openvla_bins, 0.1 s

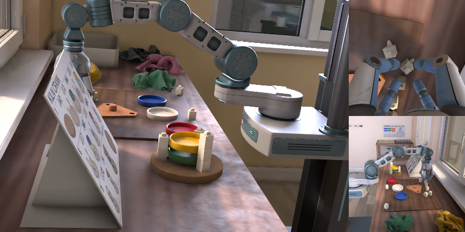R -308 -41 1459, -9 95 31, -88 -22 42, 48, tips 0 -33 157, 34 0 157, 0 34 157, -33 0 157. Camera 509, 9 -95 -31

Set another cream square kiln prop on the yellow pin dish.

127 134 130 129 119 125 64 128 130 128 127 128 128 128 127 128 130 128 128
